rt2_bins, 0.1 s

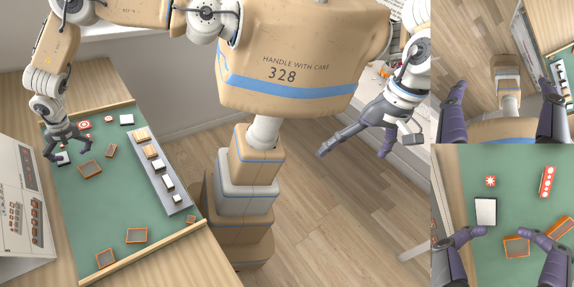R 95 -675 35, 0 1 -100, -43 90 1, 47, tips 0 -32 130, 0 31 130. L 345 36 386, 0 0 -100, 0 -100 0, 126, tips 0 75 146, 0 -74 147. Base. Camera 670 -359 767, -66 17 -74, 10 98 15

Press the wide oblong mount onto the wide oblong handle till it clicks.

0 127 119 127 128 128 128 160 128 128 128 128 128 128 128 128 128 128 128 128 0 128 128 128 128 128 128 128 128 128
